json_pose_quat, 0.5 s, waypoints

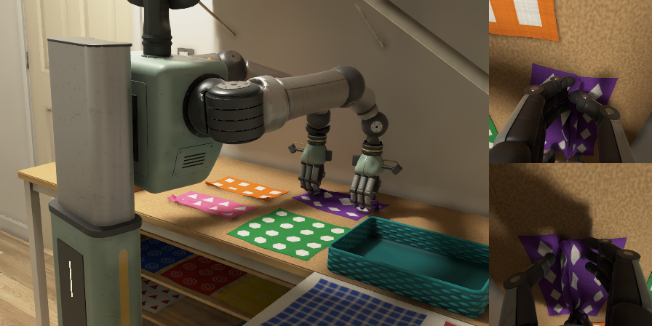R 697 -150 810, -1 -1 -100, -99 -16 1, 47, tips 0 -34 145, 23 32 146, 0 31 147, -23 31 147. L 669 35 807, 0 0 -100, 99 15 0, 0, tips 0 8 144, 23 -3 145, 0 -10 147, -23 -4 144. Base. Camera -648 -1022 1373, 66 69 -28, 73 -69 3
{"right": {"position": [0.697, -0.150, 0.810], "rotation": [0.004, 0.761, -0.649, 0.000], "gripper": 0.047, "thumb": [0.000, -0.034, 0.145], "index": [0.023, 0.032, 0.146], "middle": [0.000, 0.031, 0.147], "ring": [-0.023, 0.031, 0.147]}, "left": {"position": [0.669, 0.035, 0.807], "rotation": [0.002, -0.651, -0.759, 0.001], "gripper": 0.000, "thumb": [0.000, 0.008, 0.144], "index": [0.023, -0.003, 0.145], "middle": [0.000, -0.010, 0.147], "ring": [-0.023, -0.004, 0.144]}, "base": [0.000, 0.000, 0.000]}

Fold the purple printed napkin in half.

{"right": {"position": [0.695, -0.150, 0.808], "gripper": 0.048, "middle": [0.000, 0.032, 0.147], "ring": [-0.023, 0.031, 0.146]}, "left": {"position": [0.669, 0.035, 0.805], "thumb": [0.000, -0.001, 0.139], "index": [0.023, -0.003, 0.143], "middle": [0.000, -0.001, 0.144], "ring": [-0.023, -0.002, 0.144]}, "base": [0.000, 0.000, -0.001]}
